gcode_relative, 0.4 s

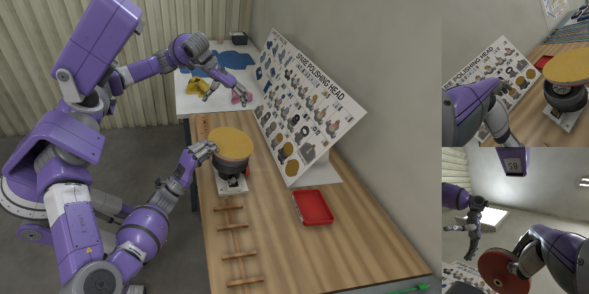R 454 -121 199, 89 46 1, -1 1 100, 13, tips 17 34 123, 19 63 125, 4 61 124, -12 59 121. L 535 98 227, 0 0 -100, -94 35 0, 96, tips 15 27 114, 21 -121 115, 4 -121 116, -13 -122 112. Base. Camera 369 -699 703, 15 75 -65, 98 -17 3

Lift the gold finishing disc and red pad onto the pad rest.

T1 G91 G1 X-31.8 Y-75.5 Z-21.3 A-1.1 B-2.0 C-5.8 S0.0
T1 M100 (thumb) -0.9 -1.0 0.6
T2 G91 G1 X-1.4 Y-83.7 Z37.4 A0.0 B0.1 C0.0 S96.0
